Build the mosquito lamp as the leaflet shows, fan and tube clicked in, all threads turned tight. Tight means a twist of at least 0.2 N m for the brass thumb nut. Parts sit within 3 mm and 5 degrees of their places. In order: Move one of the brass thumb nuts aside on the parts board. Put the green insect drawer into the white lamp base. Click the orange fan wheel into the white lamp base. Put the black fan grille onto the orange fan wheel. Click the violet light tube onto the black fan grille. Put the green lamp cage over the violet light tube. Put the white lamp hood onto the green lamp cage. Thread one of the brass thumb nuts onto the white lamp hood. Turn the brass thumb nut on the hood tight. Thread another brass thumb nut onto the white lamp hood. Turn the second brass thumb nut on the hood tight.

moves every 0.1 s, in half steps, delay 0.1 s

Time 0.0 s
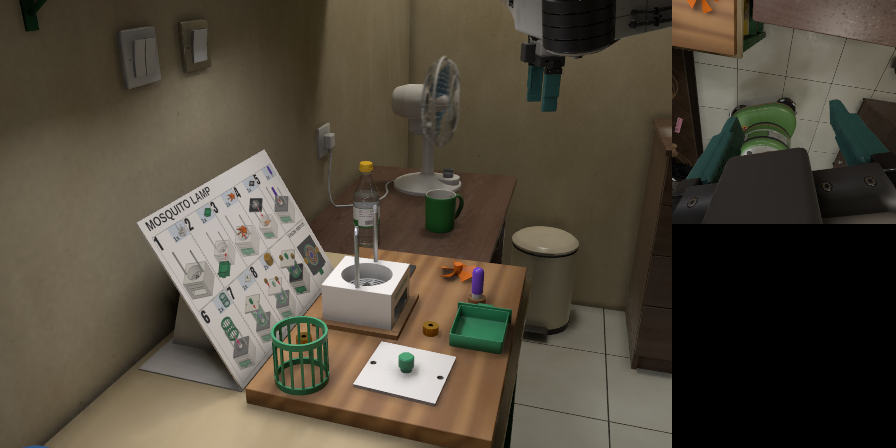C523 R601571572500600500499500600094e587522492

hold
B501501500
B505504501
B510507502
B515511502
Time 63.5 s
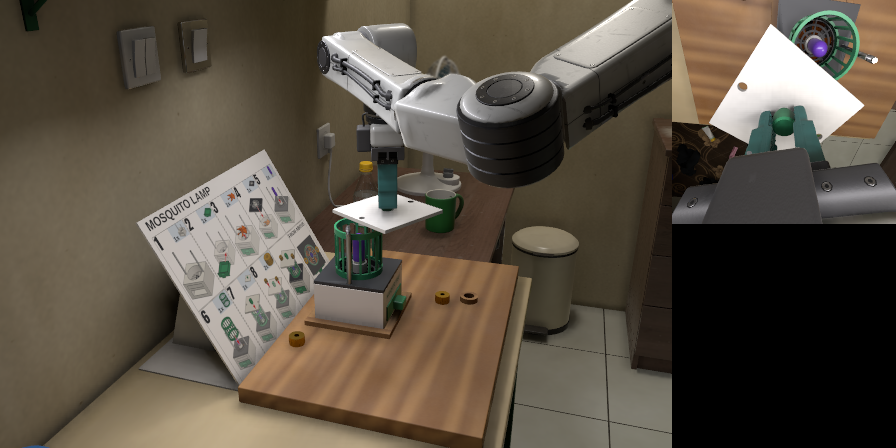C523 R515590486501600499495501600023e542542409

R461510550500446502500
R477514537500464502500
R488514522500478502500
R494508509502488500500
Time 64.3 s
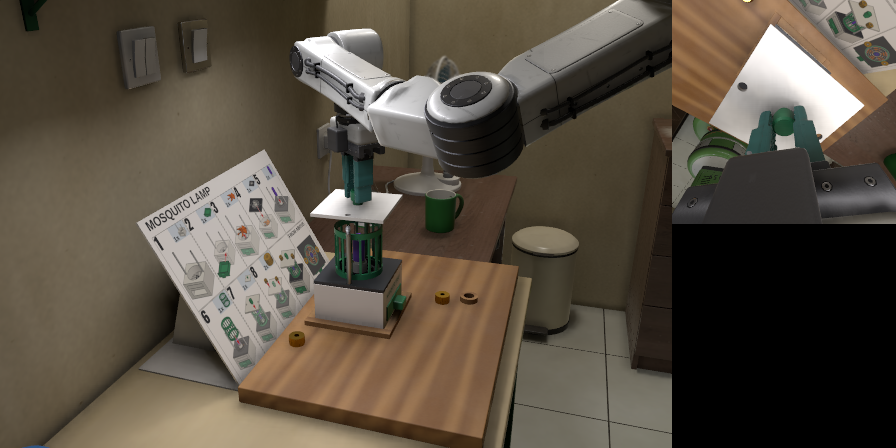C523 R505593499501600500451500587023e537545423

R500504498
R500508498500500502500
R500512500
R500512500
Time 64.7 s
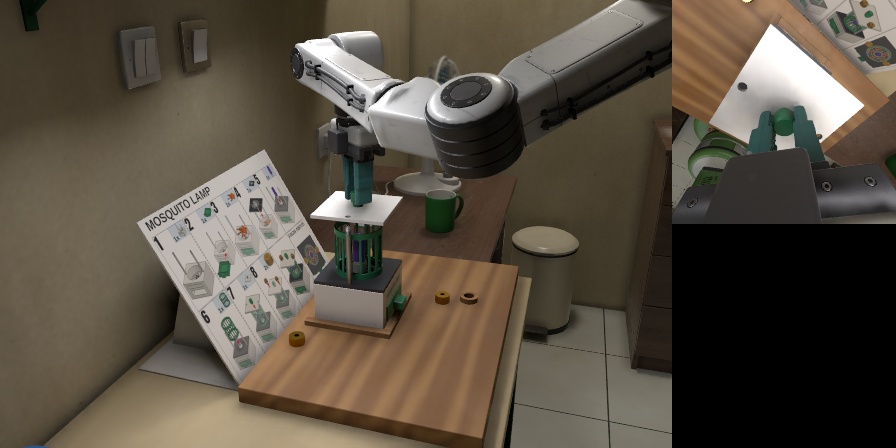C523 R505594499500600500451500587023e538545423

R500512500
R500512500
R500514500
R500516500
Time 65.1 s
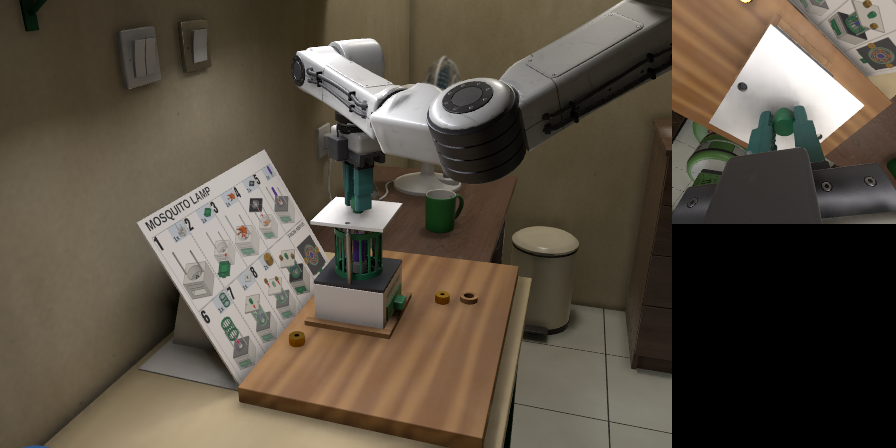C523 R505597499500600500451500587023e538547423

R500518500
R502518500
R502512500
hold
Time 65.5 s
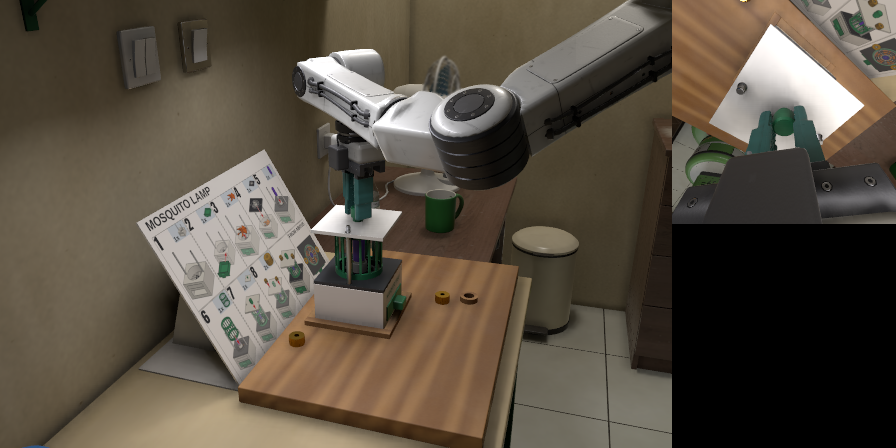C523 R506601499500600500451500587023e539549424

hold
R500502500500500500513
hold
hold
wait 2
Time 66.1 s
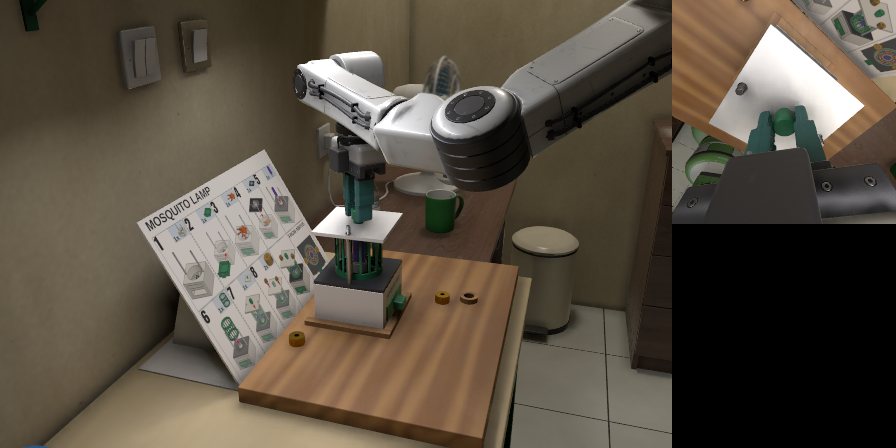C523 R505601499500600500451500587033e539549424

hold
R500498500
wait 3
R500484502e492484499
R505468507500502500506e489480502
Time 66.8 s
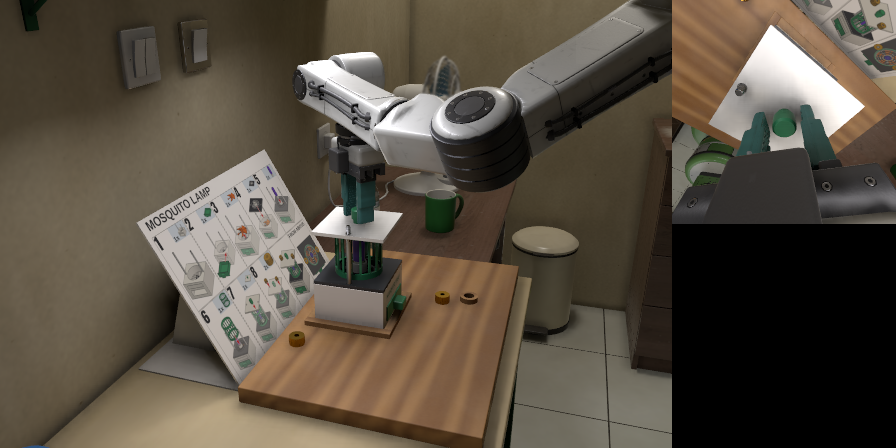C523 R505601499500600500451500587036e539549424

R522460524e487484514
R543464544500502500500
R573484556500504500500
R600512554500506500500
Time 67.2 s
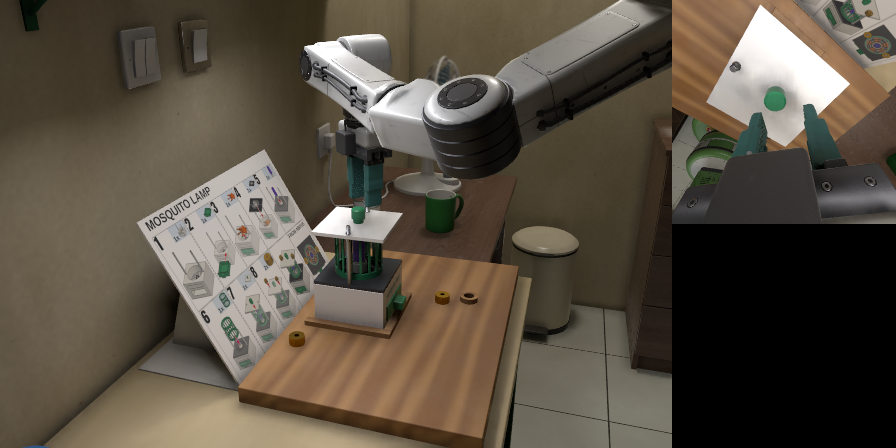C523 R510594504500600500452500588042e537546426

R614550531e522546512
R611578502500504500500e537556488
R593594482500504500500e546560472
R569600476e548556468
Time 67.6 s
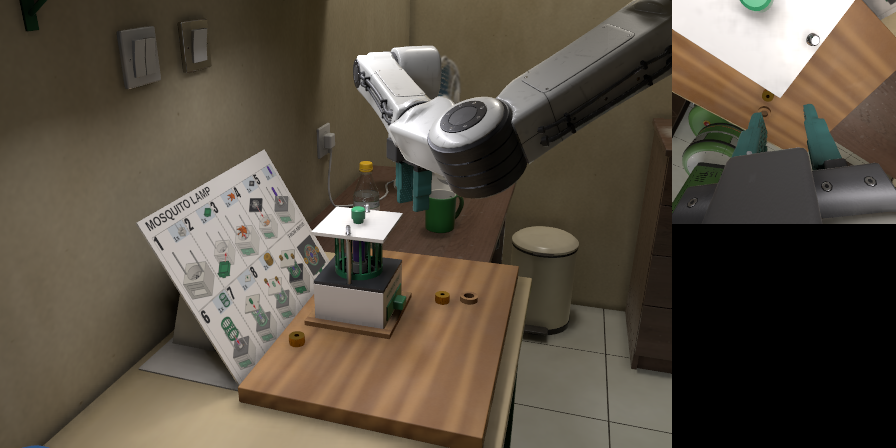C523 R535606510499600500456500590042e544558427

R542600479e543548475
R523594486500502498500e535538486
R509578494
R502562498
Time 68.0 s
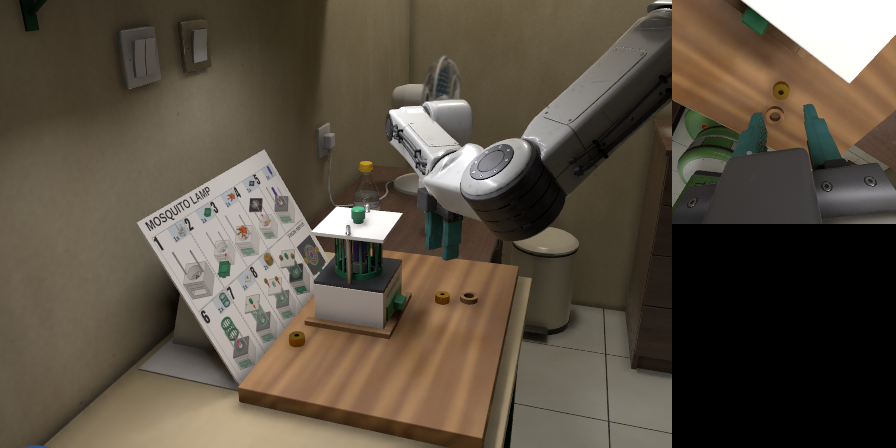C523 R543625506500600500457500590042e550565424

R500542500
R500526500
R498510500
hold
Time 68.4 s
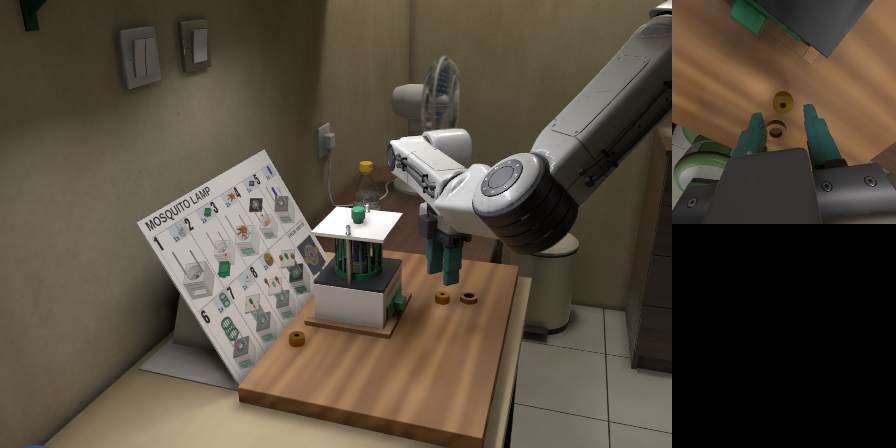C523 R543635506500600500457500590042e554569424

hold
hold
hold
R502498500
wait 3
R500520498
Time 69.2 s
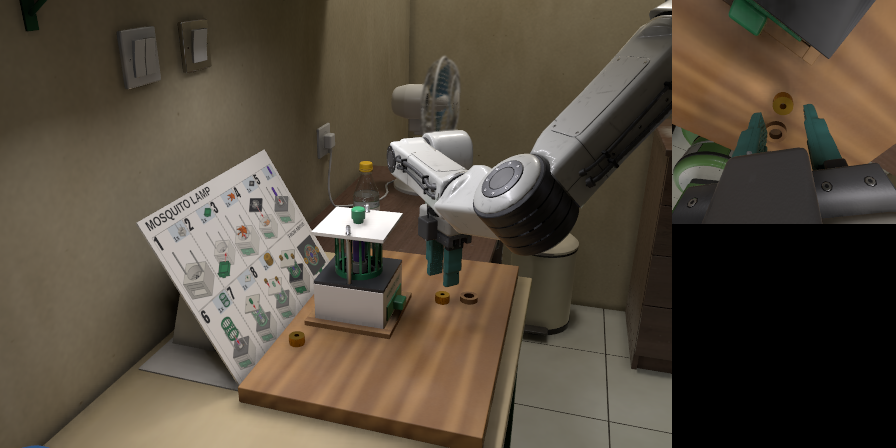C523 R543635506500600500457500590042e554569424

R502542498
R502550498e511512504
R500542498e507508505
R500524500
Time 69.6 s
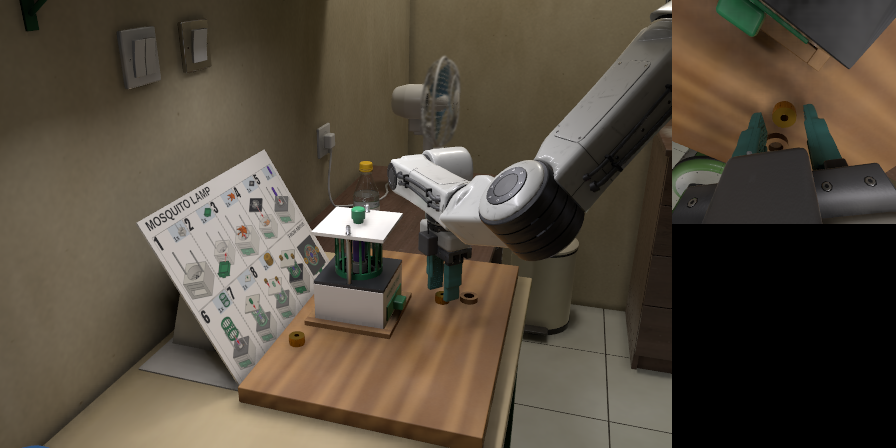C523 R543643506500600500457500590042e556571425

hold
R500500500
R500500500500498500473
hold
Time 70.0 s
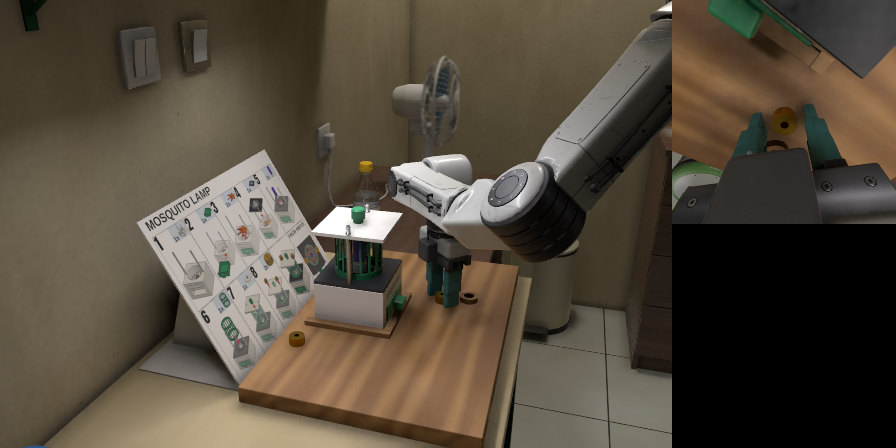C523 R543645506500600500457500590042e556572425

hold
hold
hold
hold
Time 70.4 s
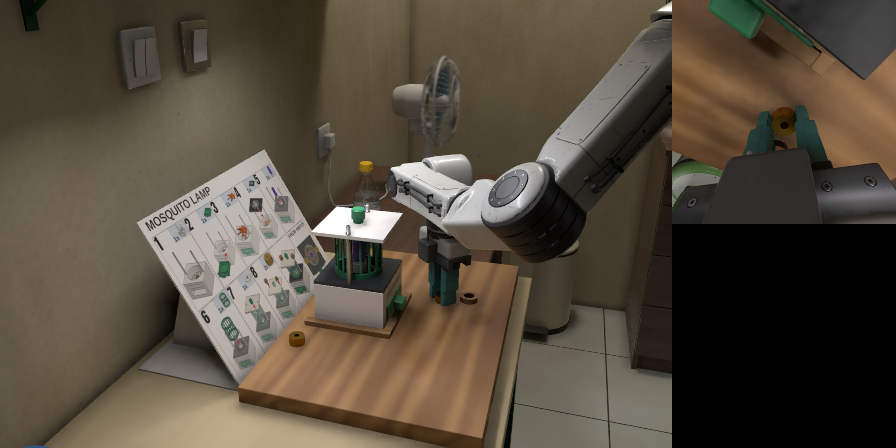C523 R544645506500600500456500590025e556572425

hold
hold
R500488500
R500474500
R500452500
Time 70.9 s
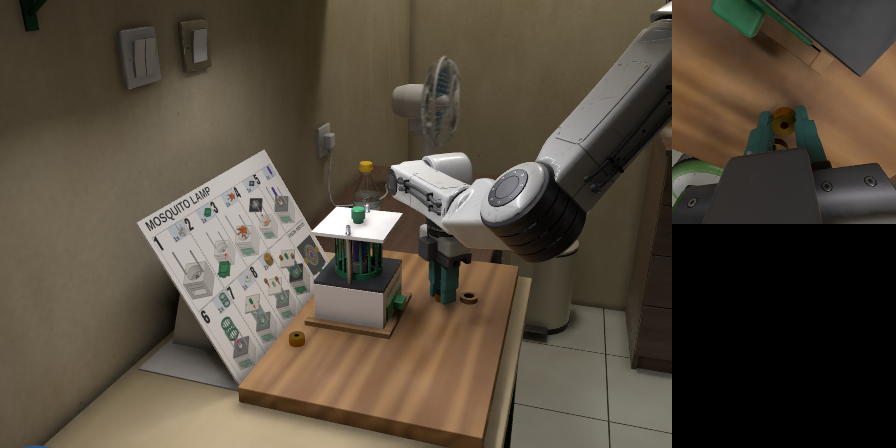C523 R544643506500600500456500590025e556571425

R498432500e481478493
R485418505500490500500e476474500
R473412513500474500500e474476512
R453410534500452500500e471482539
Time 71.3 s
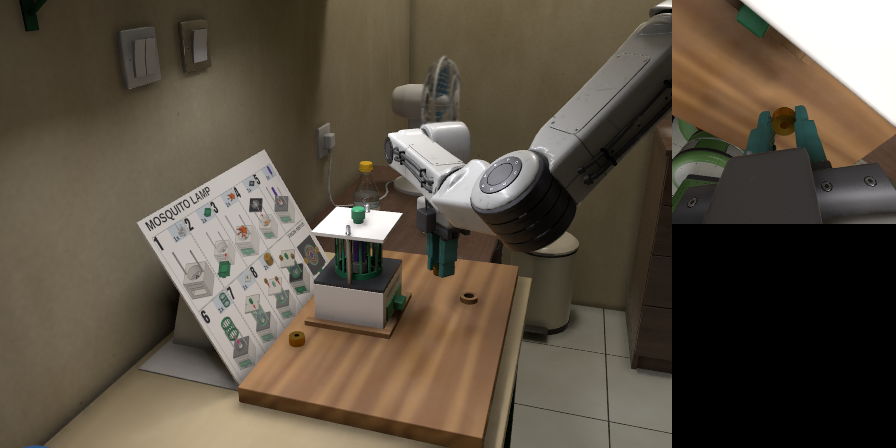C523 R541629506500600500451500587025e553568424

R437410556500432500500e466482565
R423412567500418500500e461476580
R416412560500414502500e460466578
R415412523500418502500e468464545
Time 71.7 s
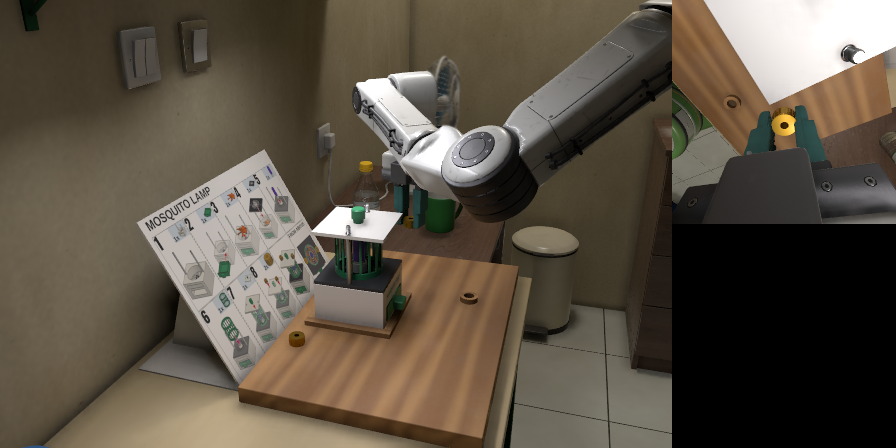C523 R527610518500600500414501551025e545563436

R422416484500424502500e476466508
R440430463500438500500e486476485
R458448460500452500500e491484480
R475468469500468500500
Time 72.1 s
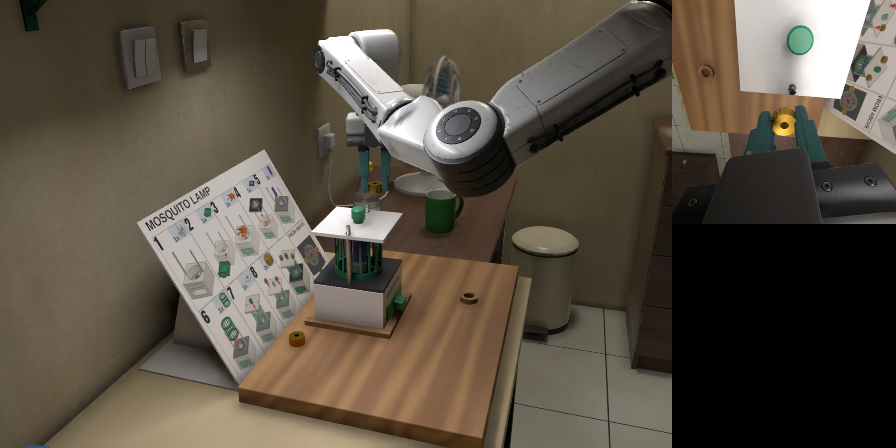C523 R511592514500600500400500498025e540556439

R485484479500482502500
R496494491500492502500
hold
hold
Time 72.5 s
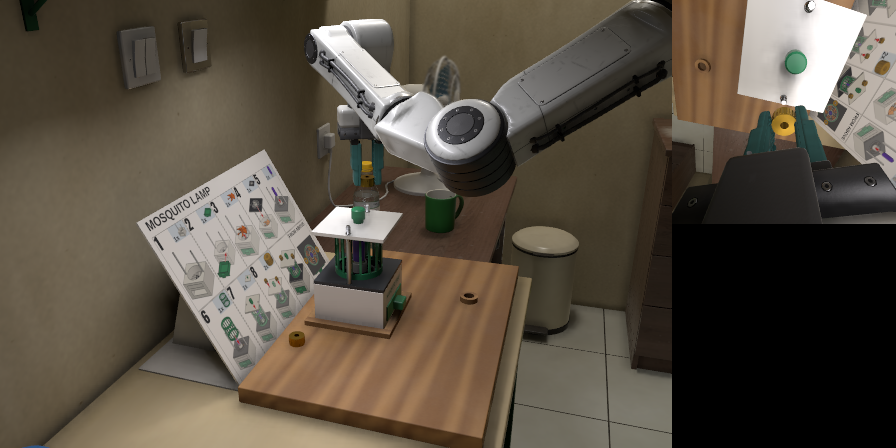C523 R510590511500600500401500489025e540555438

R500500500
hold
R500498500
R500508500
R500526500
R502538500500500498500
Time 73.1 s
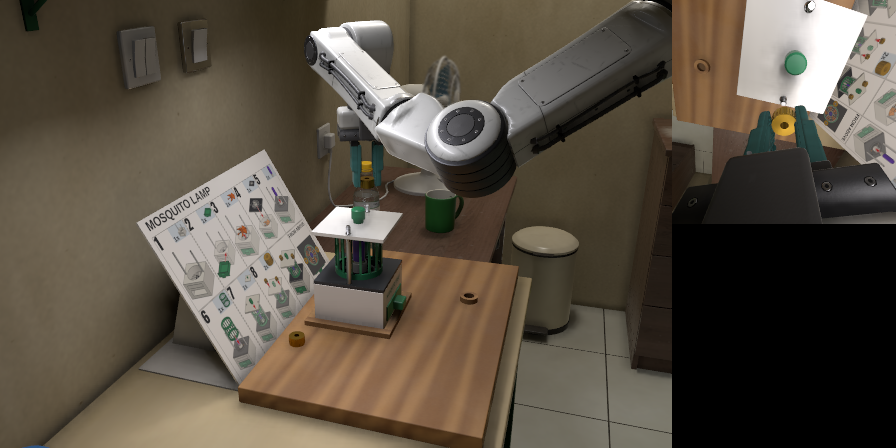C523 R509591511500600500401500490025e540556438

R502536500
R500528500
R500520500
R500516500
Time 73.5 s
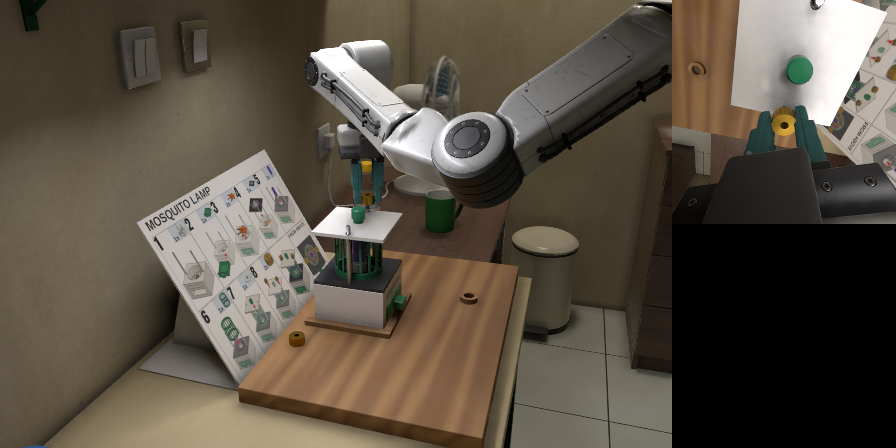C523 R510599511501600500401501490025e542560438

R500516498
R500514498
hold
R500504500e498496498
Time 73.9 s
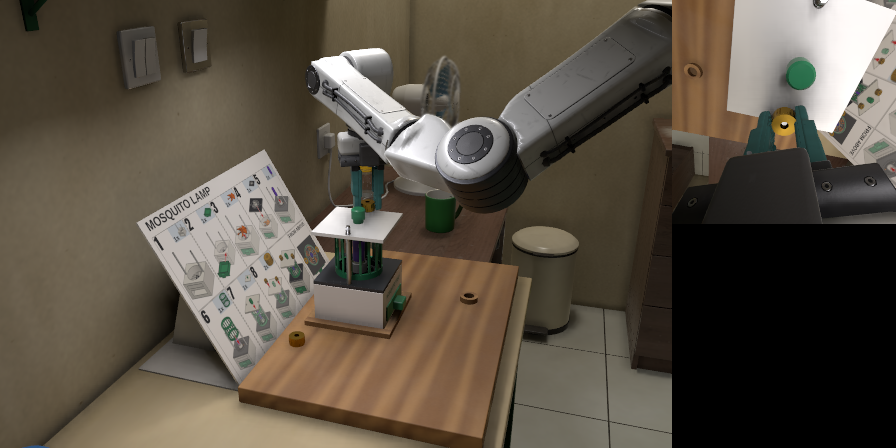C523 R510601511500600500401500490025e543561438

hold
hold
hold
R500504500500548500500
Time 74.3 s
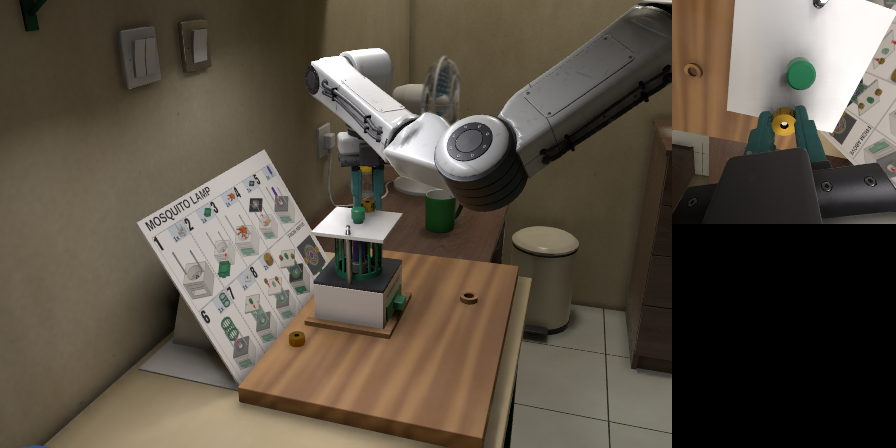C523 R510601511500600500401500490025e543560437

R500504500500596500500e484474487
R500504500500616500500
R500504500500618500500e482466489
R500504500500618500500
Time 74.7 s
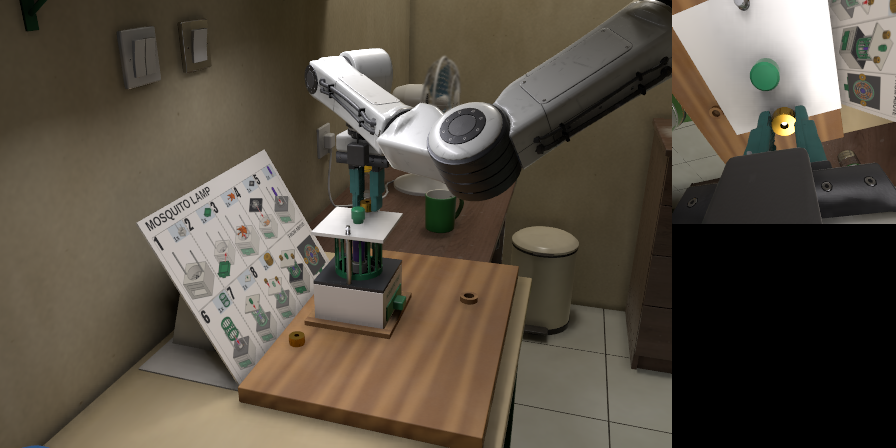C523 R510602511500600500415500553025e540556435

R500504500500618500500
R500504500500620500500e483468491
R500504500500620500500
R500504500500618500500
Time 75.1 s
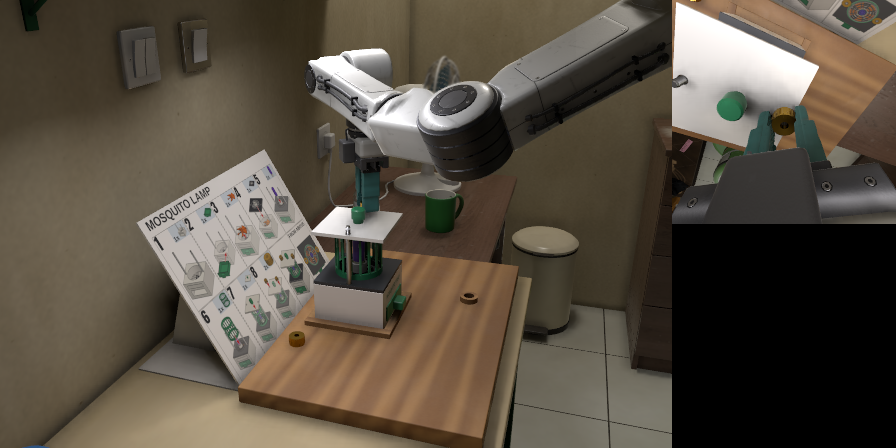C523 R510602511500600500486500599025e537549433

R500504500500618500500e487470496
R500504502500620500500
R500504502500620500500
R500504502500618500500e490472498
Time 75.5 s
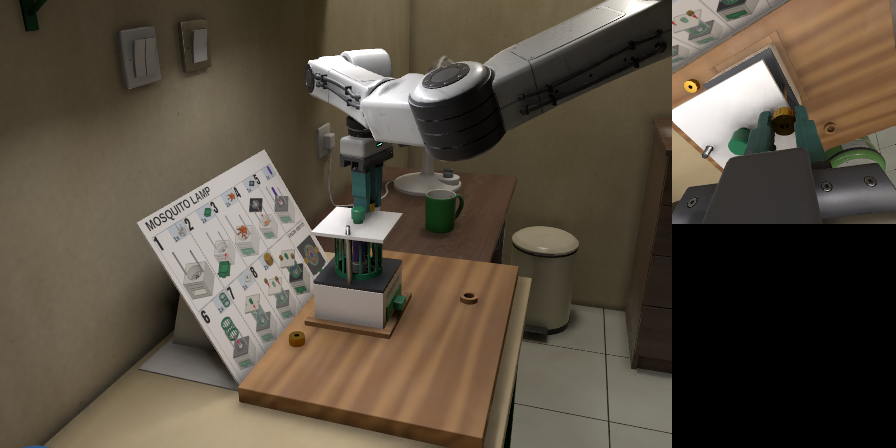C523 R510602511500600500567500574025e534543432

R500504502500618500500
R500504502500620500500
R500504502500620500500e492478499
R500504502500618500500
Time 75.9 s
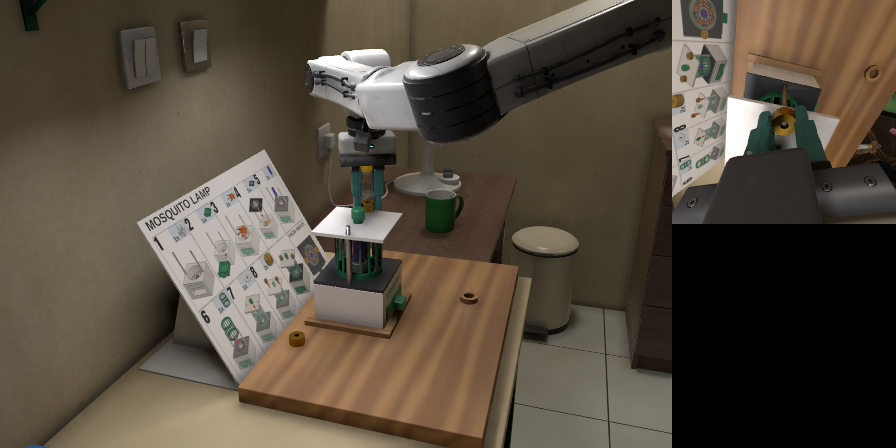C523 R510602511500600500599500486025e532536432

R500504502500618500500e491476503
R500504502500620500500
R500504500500620500500
R500504500500618500500e496484501
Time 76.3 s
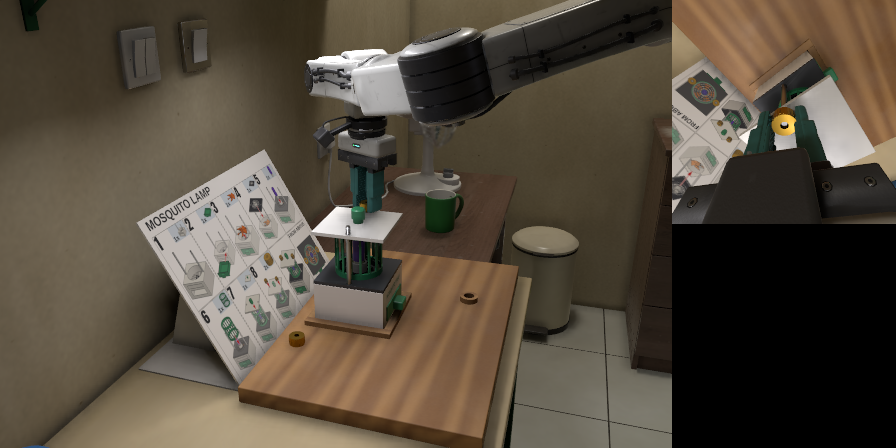C523 R510602511500600500562500422025e530532432

R500504500500618500500
R500504500500620500500e495484503
R502504500500620500500
R502504500500618500500e495484505
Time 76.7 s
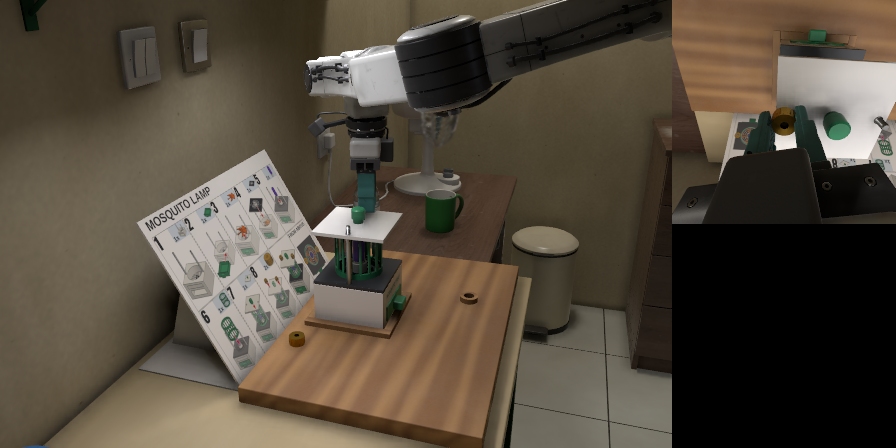C523 R510602511500600500469500405025e529528432

R500504500500610500510
R500504500500570500509
R500504500500528500500
hold
